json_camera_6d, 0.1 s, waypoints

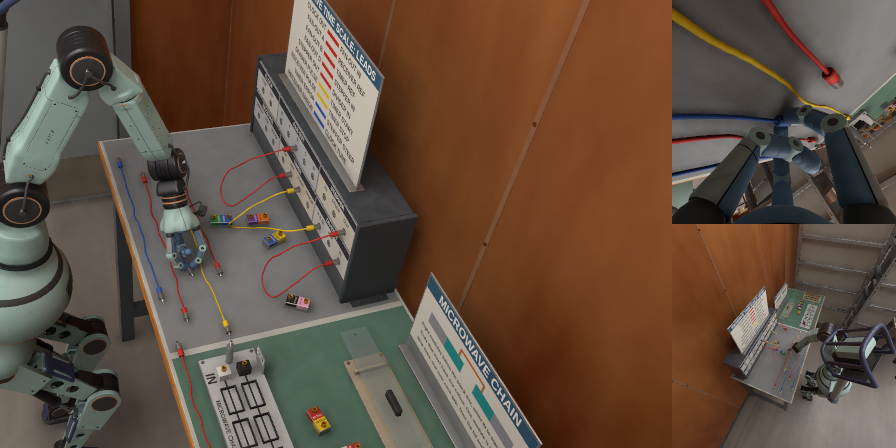R -362 101 1877, 15 96 23, 49 13 -86, 17, tips 0 28 101, 11 2 143, -11 2 143. Base. Camera 1418, 16 -72 -68
{"arm": {"position": [-0.362, 0.101, 1.877], "rotation": [0.861, -0.240, 0.447, 0.485, 0.131, -0.864], "gripper": 0.017, "thumb": [0.000, 0.028, 0.101], "index": [0.011, 0.002, 0.143], "middle": [-0.011, 0.002, 0.143]}, "base": [0.000, 0.000, 0.000]}

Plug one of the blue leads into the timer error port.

{"arm": {"position": [-0.362, 0.100, 1.875], "rotation": [0.865, -0.236, 0.444, 0.481, 0.133, -0.867], "gripper": 0.014, "thumb": [0.000, 0.028, 0.101], "index": [-0.008, -0.002, 0.132], "middle": [0.009, -0.001, 0.131]}, "base": [0.000, 0.000, 0.000]}
